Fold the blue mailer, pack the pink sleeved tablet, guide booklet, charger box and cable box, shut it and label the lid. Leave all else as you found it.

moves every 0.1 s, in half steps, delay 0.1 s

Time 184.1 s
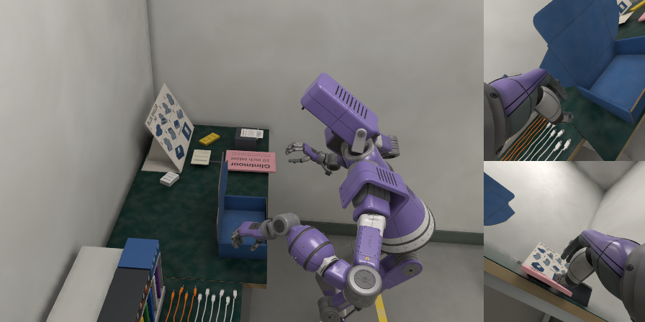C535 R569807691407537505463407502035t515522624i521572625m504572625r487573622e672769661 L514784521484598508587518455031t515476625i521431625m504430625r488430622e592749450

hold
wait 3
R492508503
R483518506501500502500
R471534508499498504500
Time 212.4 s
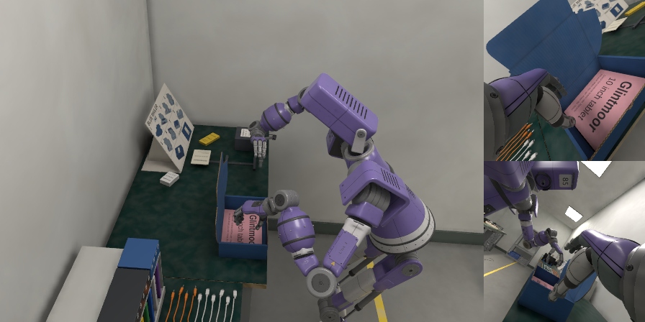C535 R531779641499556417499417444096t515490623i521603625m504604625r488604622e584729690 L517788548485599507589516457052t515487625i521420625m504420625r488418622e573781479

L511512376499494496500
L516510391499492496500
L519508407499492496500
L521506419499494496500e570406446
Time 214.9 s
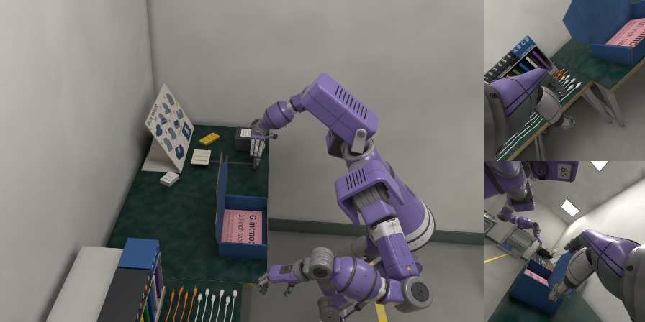C535 R526779643486559420495419441096t515490623i521603625m504604625r488604622e587728691 L538791479492600502595509470052t515487625i521420625m504420625r488419622e634767458

R457490529512542511500e546486516
R453490537512548511500e551492519
R454490545511552509500e557500519
R452490552511556507500e561504517
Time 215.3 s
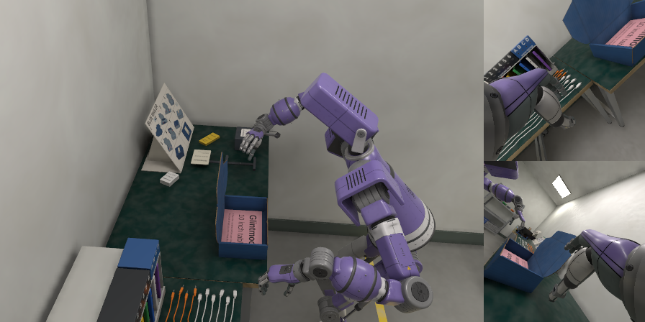C535 R517777649462563432484423438096t515490623i521603625m504604625r488604622e596725694 L538791479492600502595509470052t515487625i521420625m504420625r488419622e634767458

R458490557510558505500e563510512 Le499498498
R463494559509560501500e565520512
R473498556506558498500
R480502553504556494500
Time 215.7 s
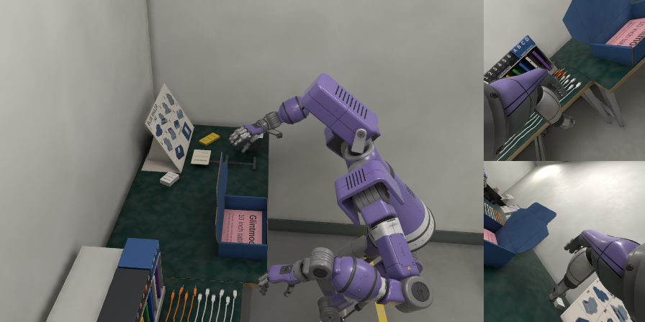C535 R507776662437566459461427444096t515490623i521603625m504604625r488604622e609727697 L538791479492600502595509470052t515487625i521420625m504420625r488419622e634766458

R489510548503554490500e557544500
R497514535500548487500e551552495
R503520520497542484500e544560493
R508520506495536480500e532564489
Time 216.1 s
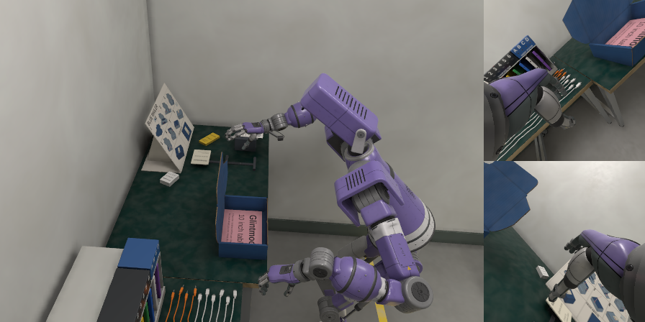C535 R504778673431571486437432463096t515490623i521603625m504604625r488604622e620736698 L538791479492600502595509470052t515487625i521420625m504420625r488419622e634767458

R514526491494530477500e525564487
R516526480494524477500e516564484
R517522469494518477500e507562483
R517518458494512477500e501558483
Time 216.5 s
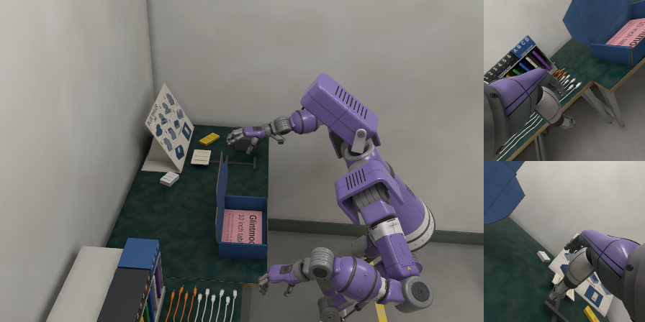C535 R507783671443582498419443483096t515490623i521603625m504604625r488604622e626749695 L538791479492600502595509470052t515487625i521420625m504420625r488419622e634766458

R519518456495506479500e494550483
R519512456495502480500e494546483
R519508456496500482500e490538484
R516506461497500486500e489532487
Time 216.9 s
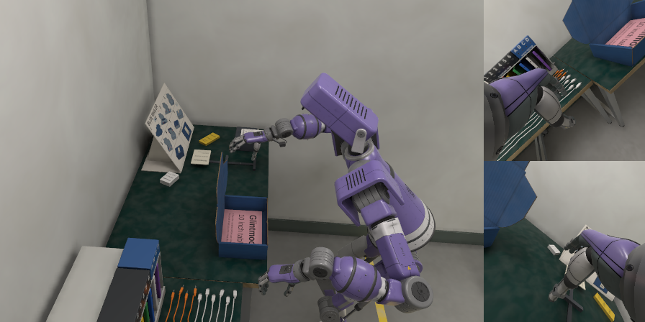C535 R511787662456590496411456488096t515490623i521603625m504604625r488604622e625760691 L538791479492600502595509470052t515487625i521420625m504420625r488419622e634766458

R513504470499498490500e490524489
R509500478499498492500e491518492
R506500485e494508496
R502500493499498498500e497502499
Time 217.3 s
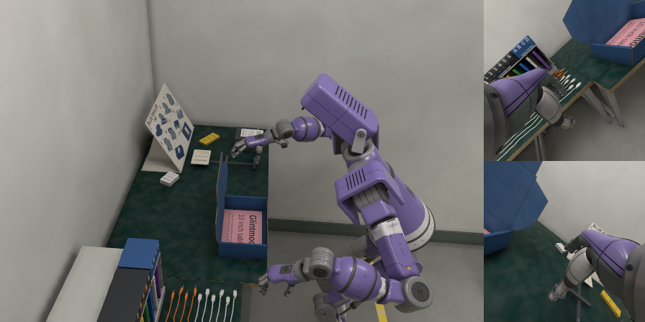C535 R514787656462593495408462488096t515490623i521603625m504604625r488604622e623766689 L538791479492600502595509470052t515487625i521420625m504420625r488419622e634767458

hold
hold
hold
B501499500
B506495500
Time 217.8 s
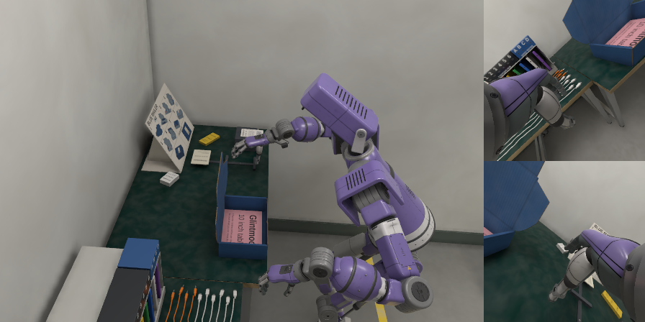C535 R514787655463593495408462487096t515490623i521603625m504604625r488604622e623766689 L538791479492600502595509470052t515487625i521420625m504420625r488419622e634766458

B514488500
B522480501
B530473501
B534469501
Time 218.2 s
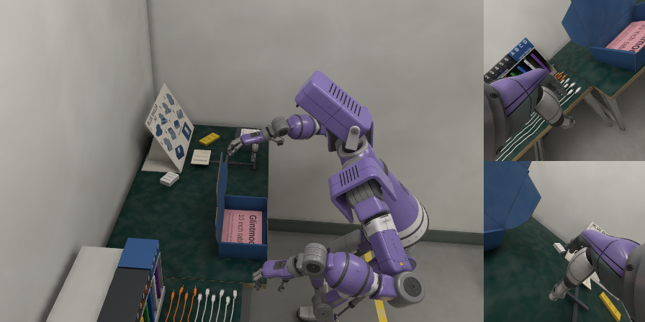C535 R510787660463593495408462487096t515490623i521603625m504604625r488604622e618766694 L533791483491600503595509470052t515487625i521420625m504420625r488419622e629767463

B537467501
B538466501
B538467501
B533471500
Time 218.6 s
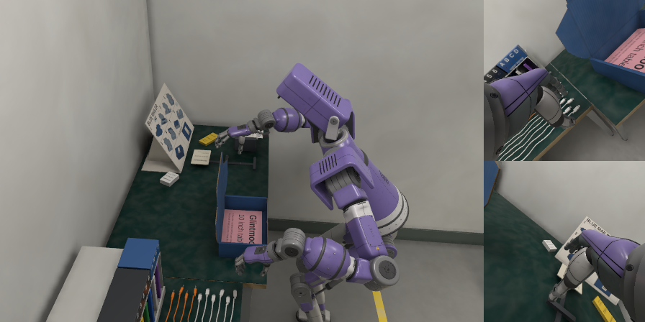C535 R493787676463593495408462487096t515490623i521603625m504604625r488604622e603766708 L517791500492600502595509471052t515487625i521420625m504420625r488419622e615766478

B528475500
B522480501
B514488501
B506495500
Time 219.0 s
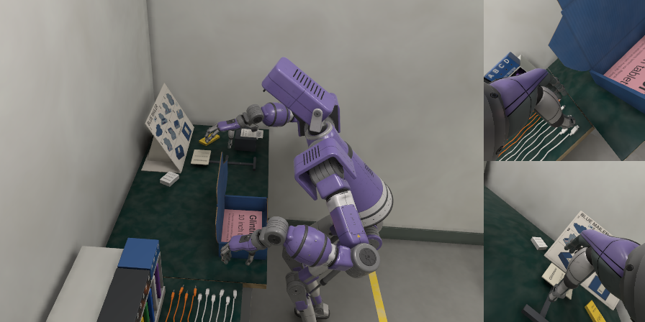C535 R483788686463593494408462487096t515490623i521603625m504604625r488604622e591766720 L507791510492600502595509471052t515487625i521420625m504420625r488419622e604766489

hold
hold
hold
hold
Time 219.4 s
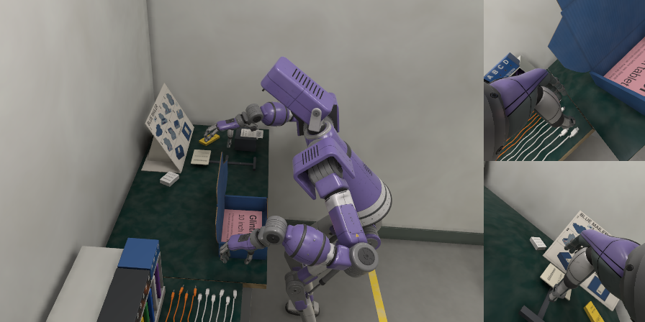C535 R482787687463593495408462487096t515490623i521603625m504604625r488604622e590766721 L506791511492600502595509471052t515487625i521420625m504420625r488419622e602766491

hold
hold
R479518507499506490500
R456540519497512478500e437512494
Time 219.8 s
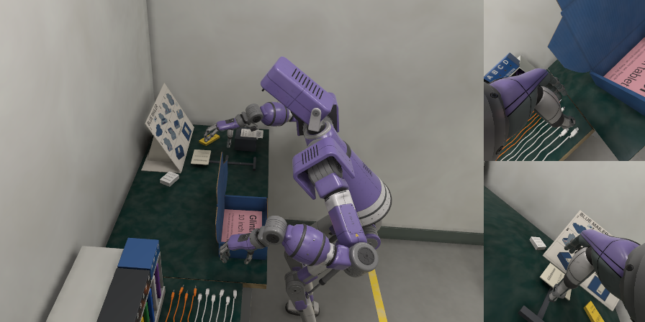C535 R481787687463593495408462487096t515490623i521603625m504604625r488604622e590766721 L506791511492600502595509471052t515487625i521420625m504420625r488419622e602766491

R428562530497518467500e403542469
R416576532497522459500e380552451
R420568527496520461500e384534450
R440552522499514471500
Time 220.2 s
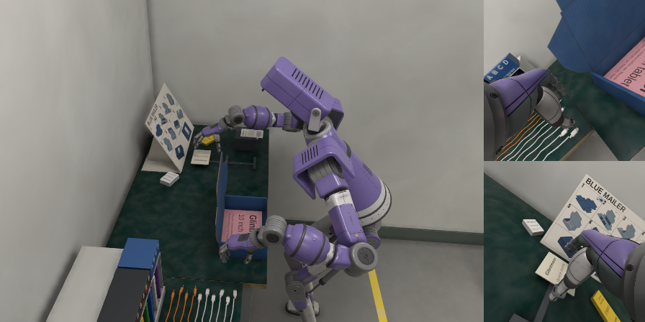C535 R467802693488599495401488501096t515490623i521603625m504604625r488604622e571773716 L506791511492600502595509471052t515487625i521420625m504420625r488419622e602766491

R465532514501508483500
R487514504500504494500
hold
hold
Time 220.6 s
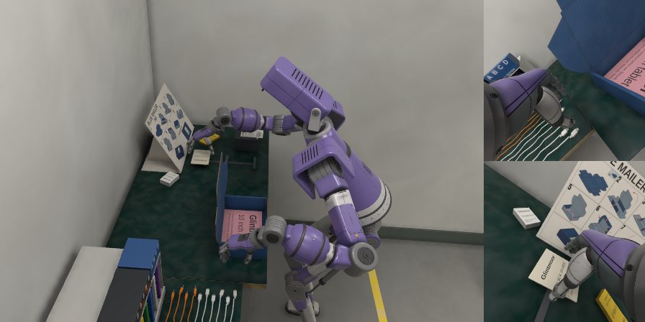C535 R461807696498600494400499506096t515490623i521603625m504604625r488604622e558775710 L506791511492600502595509471052t515487625i521420625m504420625r488419622e602766491

hold
R500508500
R500518500
R502528499
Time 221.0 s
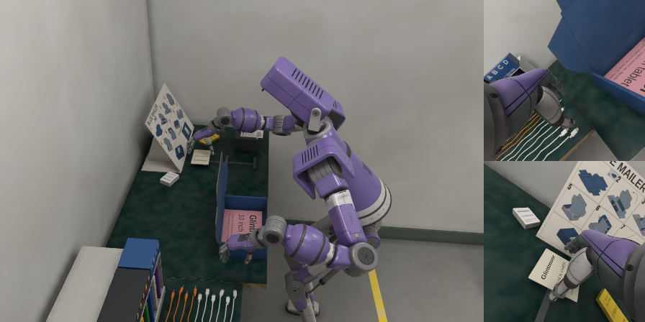C535 R461808696498600495400498506096t515490623i521603625m504604625r488604622e558775710 L506791511492600502595509471052t515487625i521420625m504420625r488419622e602766491

R502532499
R502530499
R500522500
R500512500
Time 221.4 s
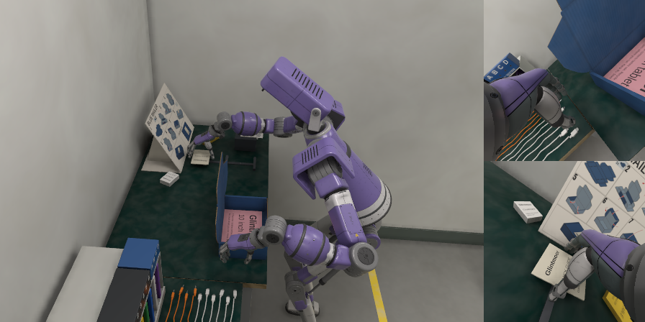C535 R461814696498600495400498506096t515490623i521603625m504604625r488604622e560777709 L506791511492600502595509471052t515487625i521420625m504420625r488419622e602766491

hold
hold
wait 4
R502498499
hold
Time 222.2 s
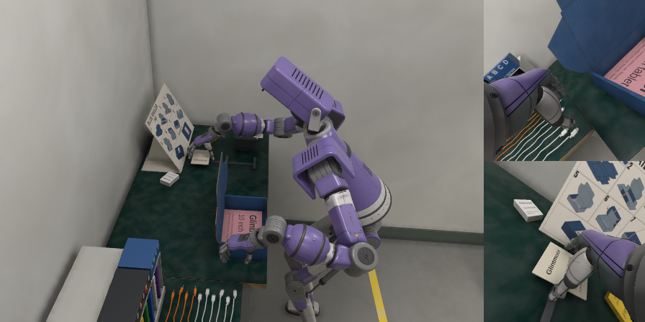C535 R461815696498600495400498506096t515490623i521603625m504604625r488604622e560777709 L506791511492600502595509471052t515487625i521420625m504420625r488419622e602766491

R500500500
hold
Rt500506501i500497500m500497500r500498500
Rt500512501i500491500m500492500r500492500
Rt500514501i500488500m500488500r500489500
Rt500510500i500489500m500488500r500489500
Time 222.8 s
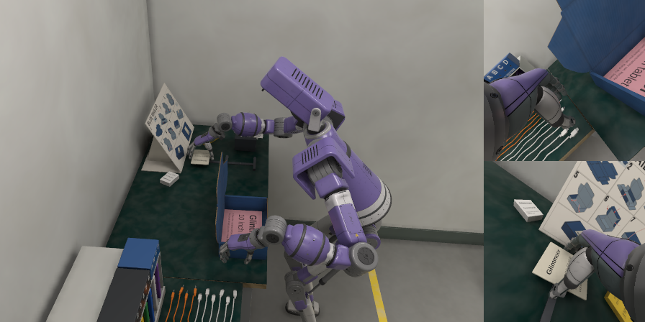C535 R462815696498600495400498506089t515496624i521598625m504600625r488601622e560777709 L506791511492600502595509471052t515487625i521420625m504420625r488419622e602766491

Rt500502501i500499501m500501500r500496500
Rt500511502i500497501m500502500r500501500
Rt500520501i500494501m500501500r499500500
Rt500520501i500491501m500497500r500499500
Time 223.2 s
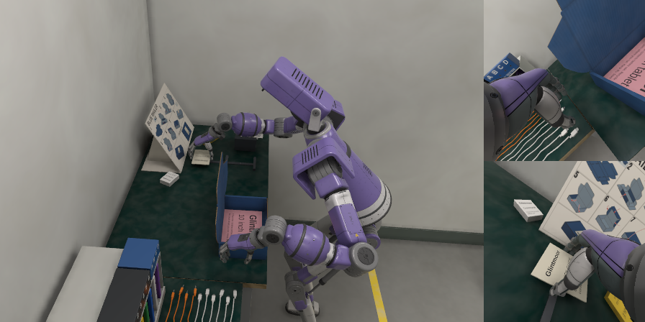C535 R462815695498600495400498506082t515498625i521595626m504596625r488595622e560777709 L506791511492600502595509471052t515487625i521420625m504420625r488419622e602766491

Rt500517500i500490501m500495500
Ri500488501
hold
Ri500489501
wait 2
R500488500
R503474497500498500500
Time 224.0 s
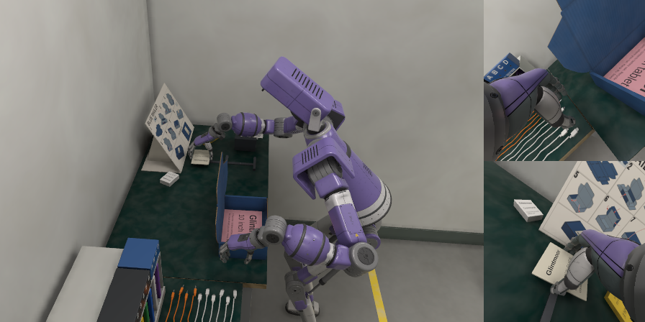C535 R462815695498600495400498506080t515500625i521595625m504596625r488596621e560777709 L506791511492600502595509471052t515487625i521420625m504420625r488419622e602766491

R513456487502490499500
R527446474502478499500
R553444451503458501500
R576450426504438501500
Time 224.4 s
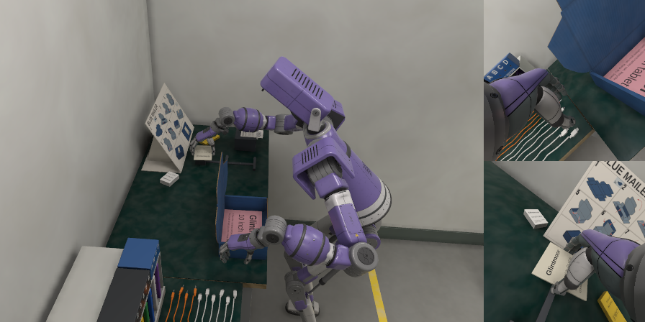C535 R466805691498600496400498495080t515500625i521595625m504596625r488596621e561774712 L506791511492600502595509471052t515487625i521420625m504420625r488419622e602766491

R588454416504430501500
R589456413504428501500
R590466409502426499500
R588476405502424499500
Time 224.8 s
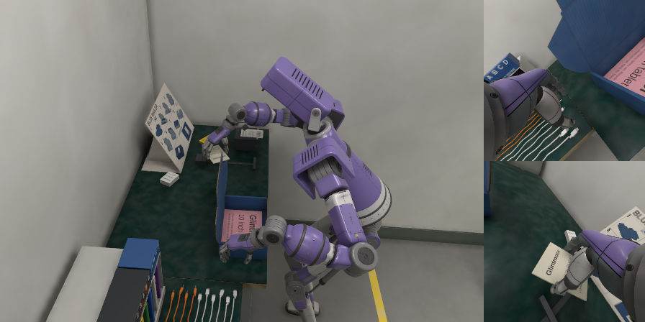C535 R484796674498600499415498447080t515500625i521595625m504596625r488596621e568768718 L506791511492600502595509471052t515487625i521420625m504420625r488419622e602766491

R585486402499424498500
R586490397499424498500
R586492397497424499500
R583494396497426499500
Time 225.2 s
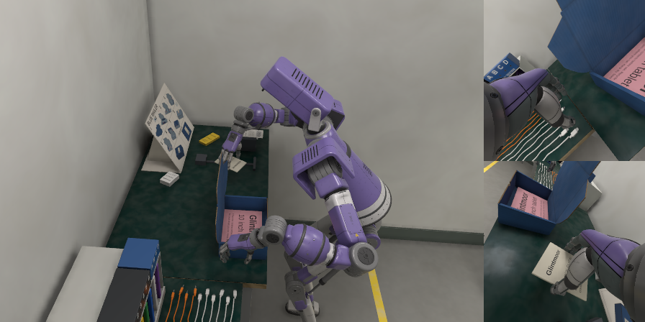C535 R500793656498600499449499414080t515500625i521595625m504596625r488596621e568767719 L506791511492600502595509471052t515487625i521420625m504420625r488419622e602766491

R562496390499444496500
R543500378499462496500
R523502372498480494500t499517501r501497500
R512504367498488494500
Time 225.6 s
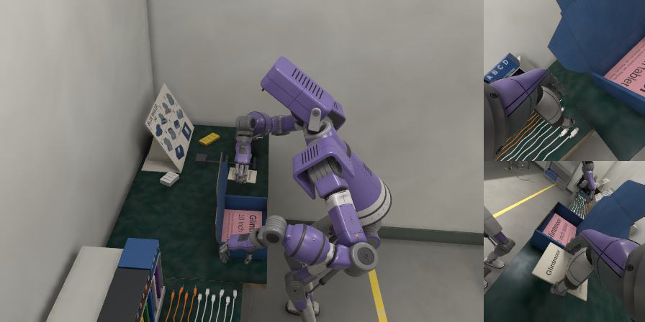C535 R514792629501600499490499401080t515500625i521595625m504596625r488596621e556775709 L506791511492600502595509471052t515487625i521420625m504420625r488419622e602766491

R506506367499494496500
R505508370499494496500
R506516378
R506532397497496499500
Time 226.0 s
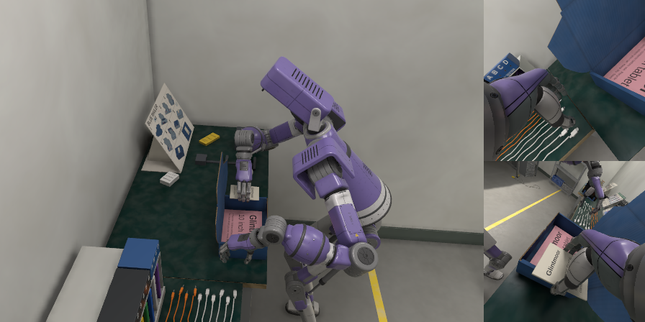C535 R516794602504600499496499400080t514500625i521595625m504596625r488596621e539782688 L506791511492600502595509471052t515487625i521420625m504420625r488419622e602766491

R503562427497498499500
R501584453
R501580477
R501562489
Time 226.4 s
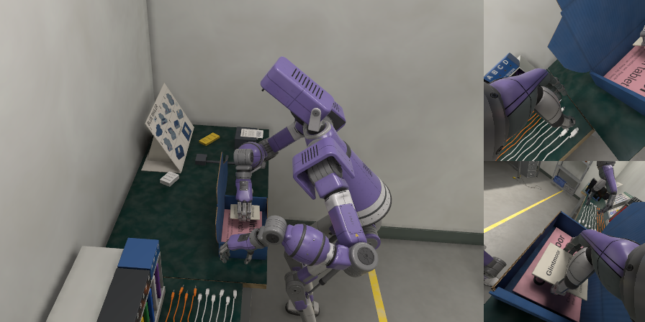C535 R516807588506600499497499400080t514500625i521595625m504596625r488596621e538788675 L506791511492600502595509471052t515487625i521420625m504420625r488419622e602766491

R501546497
R500532500
R501518502
Rt501517500i499490501r500496501
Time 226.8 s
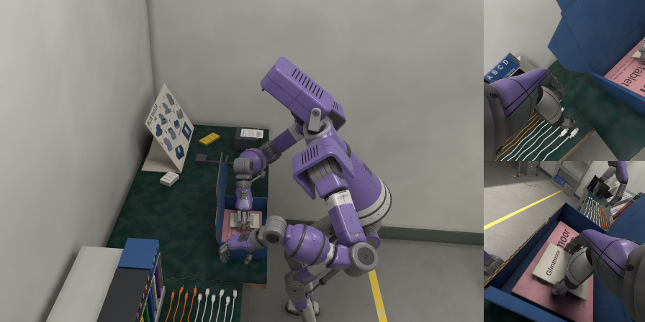C535 R516816587505600498497498400080t514500625i521595625m504596625r488596621e542791675 L506791511492600502595509471052t515487625i521420625m504420625r488419622e602766491

hold
hold
Rt500508501i500495501m500498500r500498500
Rt499500500i501500500m500499500r500500499
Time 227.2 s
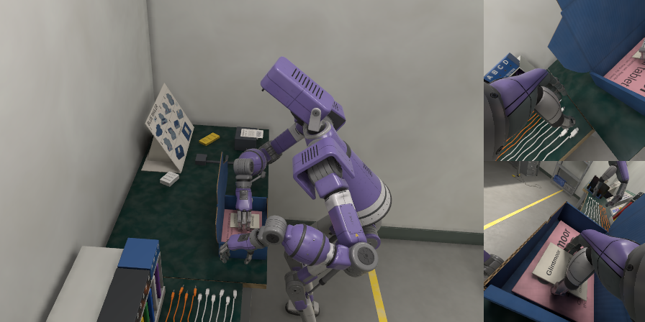C535 R516816587505600498497498400080t515500625i520595625m504596625r488596622e543791675 L506791511492600502595509471052t515487625i521420625m504420625r488419622e602766491

Rt500499500i500501500m500501500r500501500
Rt500499500i500502500m500502500r500502500
Rt500499500i500502500m500503500r500503500
Rt500498500i500503500m500504500r500503500
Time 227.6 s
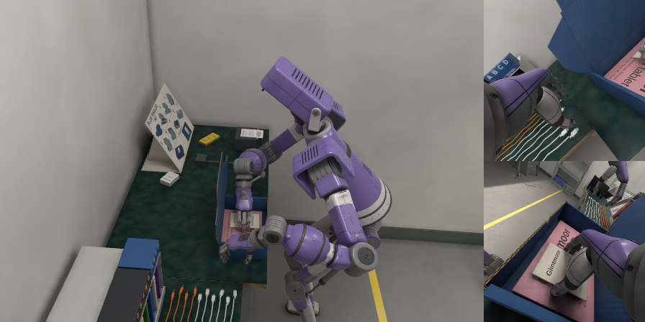C535 R516816587505600498497498400084t515498624i521597625m504597625r488597621e543791675 L506791511492600502595509471052t515487625i521420625m504420625r488419622e602766491

Rt500496500i500503500m500505500r500504500
hold
Rm500503500
Rm500502500
R498494501
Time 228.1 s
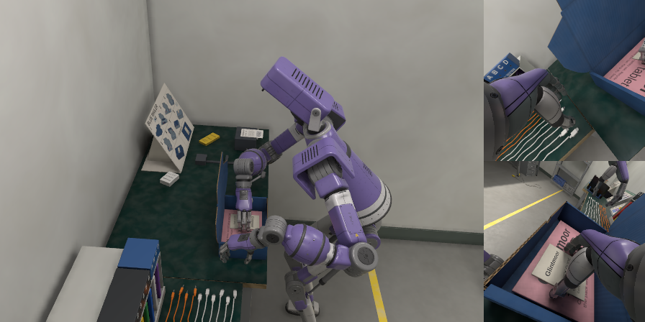C535 R516816587505600498497498400092t515494624i521600625m504602625r488602621e543791675 L506791511492600502595509471052t515487625i521420625m504420625r488419622e602766491

R498482501
R499456504m500499500
R502426512m500498500
R501414535t500499500i500501500
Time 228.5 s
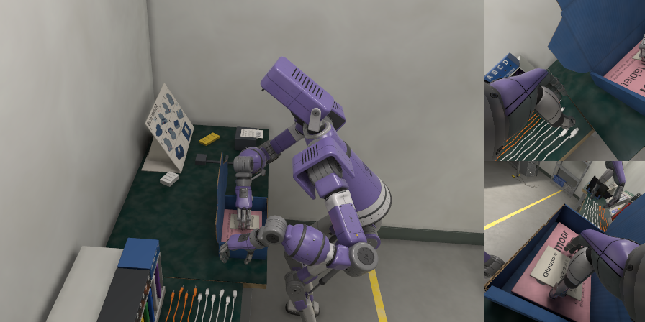C535 R516812587505600498497498400093t515494624i521600625m504603625r488602621e541790675 L506791511492600502595509471052t515487625i521420625m504420625r488419622e602766491

R499422566501502502500
R494444597501504502500e513474571
R494468620501504502500e539476592
R493484635501504502500
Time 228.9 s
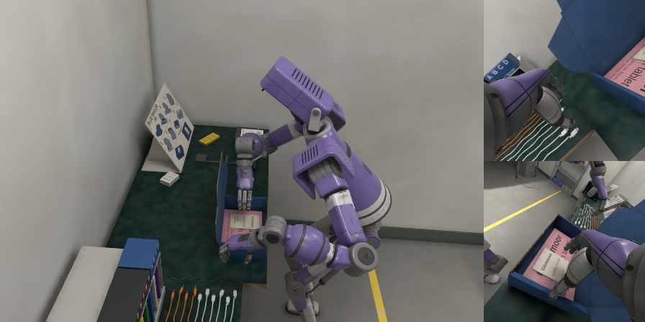C535 R516796600503600498495498400094t515493624i521602625m504602625r488602621e539784684 L506791511492600502595509471052t515487625i521420625m504420625r488419622e602766491

R493490637501506504500
R489492632501510504500
R480496629501516502500
R459500617503534501500
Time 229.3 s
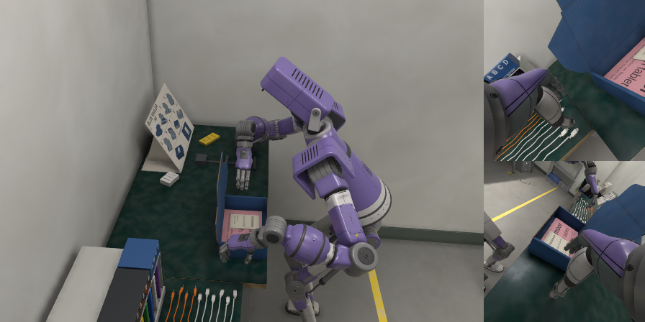C535 R514793628500600498490498401094t515493624i521601625m504602625r488602621e553776706 L506791511491600502595509471052t515487625i521420625m504420625r488419622e602767491

R433506603502560499500
R417510585502576499500
R407514574502582499500
R397518551501584502500
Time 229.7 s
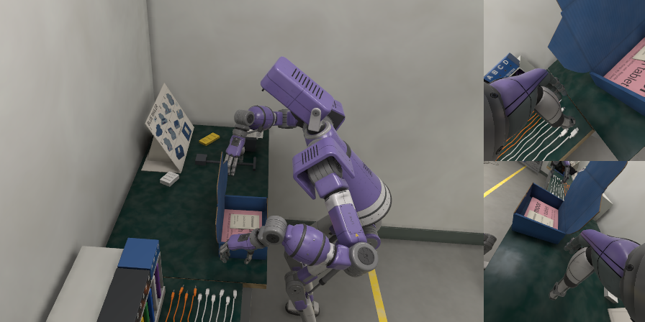C535 R502794650500600498454498411094t515493624i521601625m504602625r488602621e565769717 L506791511491600502595509471052t515487625i521420625m504420625r488419622e602767491

R389524520501584502500
R382526495501582502500
R379526484503582501500
R376526482501580502500
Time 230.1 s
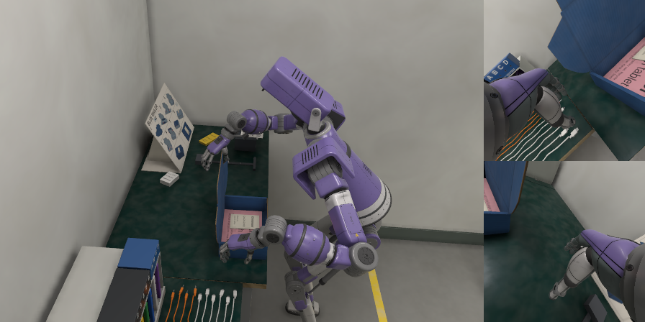C535 R479798656499600498412499453094t515493624i521601625m504602625r488602621e558775710 L506791511492600502595509471052t515487625i521420625m504420625r488419622e602766491

R373528488499576503500
R369530493499572503500
R371530499497566503500
R377528499497560503500
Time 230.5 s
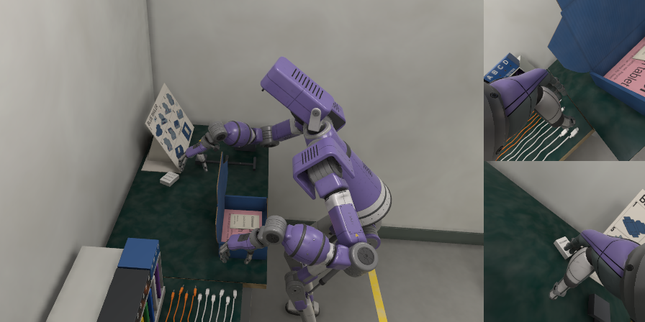C535 R453804655499600498400499506094t515493624i521601625m504601625r488602621e540780690 L506791511492600502595509471052t515487625i521420625m504420625r488419622e602766491

R394524498499552504500
R419518498499540504500
R446512497499526504500
R470506498501514504500
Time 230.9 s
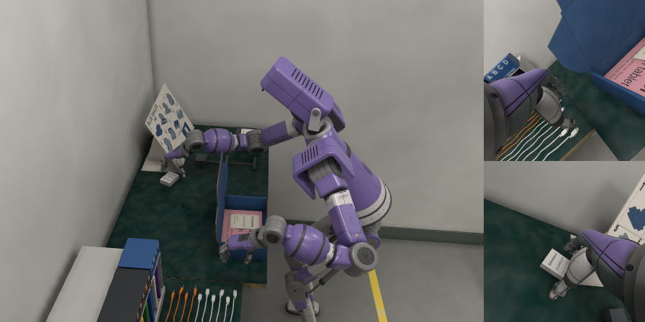C535 R431810655498600496409500542094t515493624i521601625m504601625r488602621e525775672 L506791511492600502595509471052t515487625i521420625m504420625r488419622e602766491

R486500496
hold
hold
R499502498500500500500
